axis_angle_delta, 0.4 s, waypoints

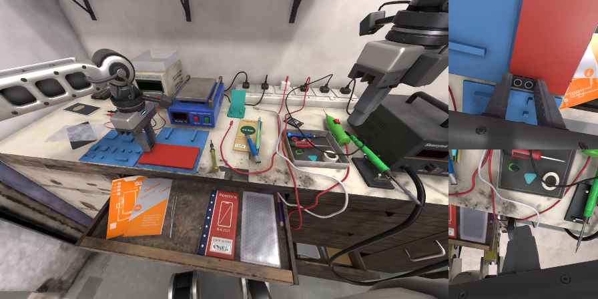R 330 -300 271, 0 0 -100, 17 -98 0, 0. L 484 169 123, -1 1 -100, -96 28 1, 30. Base. Head -8 45. Camera 121 -11 431, 70 -10 -71, -14 -99 0

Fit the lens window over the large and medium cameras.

right position: 0.0 0.0 0.0; gripper: 0.0
left position: 0.1 0.0 -0.4; gripper: 2.8
base: 0.0 0.0 0.0
